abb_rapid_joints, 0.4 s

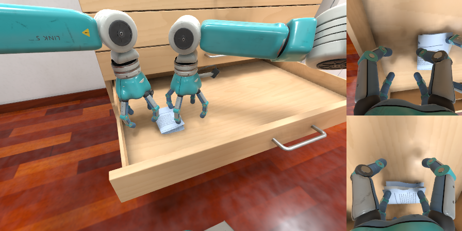R joints 63 42 -49 100 51 -95 -72, 504 -198 316, -1 -6 -100, -66 75 -4, 92, tips 0 -52 123, 53 0 123, 0 53 123, -53 0 123. L joints 91 15 -73 72 -114 77 28, 508 -60 333, -1 -11 -99, 67 -74 7, 67, tips 0 40 123, 40 0 123, 0 -40 123, -40 0 123. Torso joints 17. Camera 164 -29 607, 72 -27 -64, -34 -94 0
T_ROB_R: MoveAbsJ [63.1,42.4,-49.0,99.9,51.2,-95.2,-72.2], vmax, fine, tool0;
T_ROB_R: g_MoveTo 92.0;
T_ROB_R: Set_thumb [0.0,-52.5,123.2];
T_ROB_R: Set_index [52.7,0.0,123.4];
T_ROB_R: Set_middle [0.0,52.9,123.2];
T_ROB_R: Set_ring [-53.0,0.0,123.1];
T_ROB_L: MoveAbsJ [90.8,14.6,-72.8,72.0,-114.1,77.2,27.6], vmax, fine, tool0;
T_ROB_L: g_MoveTo 66.6;
T_ROB_L: Set_thumb [0.0,39.8,123.2];
T_ROB_L: Set_index [39.8,0.0,123.0];
T_ROB_L: Set_middle [0.0,-40.2,123.3];
T_ROB_L: Set_ring [-40.2,0.0,122.9];
Set_torso [17.1];

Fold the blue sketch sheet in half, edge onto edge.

T_ROB_R: MoveAbsJ [62.9,42.4,-49.1,99.7,51.0,-94.9,-72.3], vmax, fine, tool0;
T_ROB_R: g_MoveTo 92.6;
T_ROB_R: Set_thumb [0.0,-52.6,123.2];
T_ROB_R: Set_index [53.0,0.0,123.4];
T_ROB_R: Set_middle [0.0,53.5,123.2];
T_ROB_R: Set_ring [-53.3,0.0,123.1];
T_ROB_L: MoveAbsJ [90.4,14.4,-73.1,71.5,-114.4,76.7,27.4], vmax, fine, tool0;
T_ROB_L: g_MoveTo 66.4;
T_ROB_L: Set_thumb [0.0,40.2,123.1];
T_ROB_L: Set_index [39.5,0.0,122.9];
T_ROB_L: Set_middle [0.0,-39.8,123.3];
T_ROB_L: Set_ring [-40.2,0.0,123.2];
